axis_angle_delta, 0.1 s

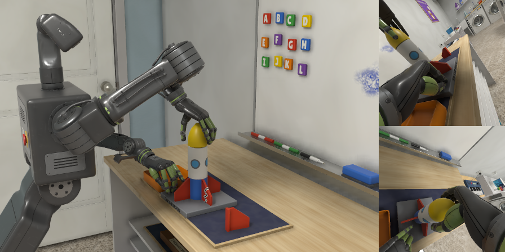R 456 -63 233, -1 1 -100, 77 -64 -1, 75, tips 15 2 124, 21 92 125, 4 91 125, -13 92 122, -28 93 108. L 376 4 41, 19 -47 -86, -29 81 -51, 0, tips 14 -47 122, 22 -52 126, 4 -50 126, -12 -47 122, -28 -90 109. Base. Camera -184 -1321 643, 42 87 -25, 90 -44 -1

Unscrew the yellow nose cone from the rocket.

right position: 0.2 0.0 0.0; rotation: -0.04 0.01 -1.00 28.5; gripper: 7.5; thumb: 0.0 0.0 0.0; index: 0.0 0.0 0.0; ring: 0.0 0.0 0.0; little: 0.0 0.0 0.0
left position: 0.0 0.2 -0.9; rotation: 0.81 0.58 0.01 1.0; thumb: 0.1 0.0 0.1; index: -0.2 0.9 -0.3; middle: 0.0 0.3 -0.1; ring: 0.0 0.0 0.0; little: 0.0 0.0 0.0
base: 0.0 0.0 0.0
